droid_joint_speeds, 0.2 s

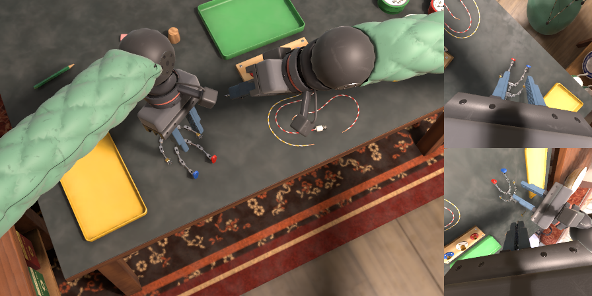R joints 100 33 -95 114 -104 47 -91, 749 99 194, 37 59 -72, -12 80 59, 4. L joints 111 44 -118 102 122 -76 82, 742 195 100, -26 -19 -95, -58 82 -1, 34. Torso joints 453. Camera 337 276 964, 38 -14 -91, -33 -94 0

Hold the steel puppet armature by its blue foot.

[0.07, 0.12, 0.01, 0.00, 0.41, -0.10, -1.48, 1.00, 0.18, 0.04, -0.18, 0.54, -0.83, 0.21, 0.13, 0.69, -0.002]
